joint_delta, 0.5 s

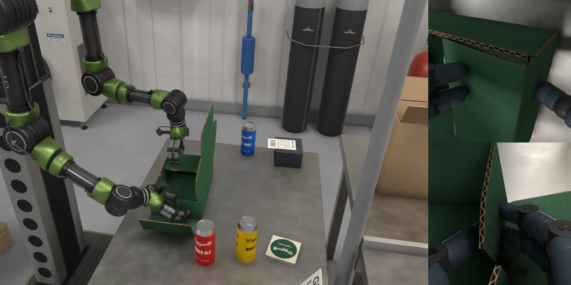R joints 8 -11 76 81 -59 6, 513 -140 38, 84 20 -51, 18 -98 -8, 0, tips 0 -8 145, 12 6 146, -12 6 144. L joints -15 -6 99 -11 -93 -73, 424 84 75, 7 -50 -86, 0 87 -50, 58, tips 0 39 134, 12 -37 136, -12 -36 135. Torso joints 738. Base. Camera 797 -1140 943, -16 84 -52, 98 19 1

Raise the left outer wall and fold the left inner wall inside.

R505506457551494416500t500524486i500481490m500484493 L378590376318360574480t500492498i500504499m500504499 T499 B500500500
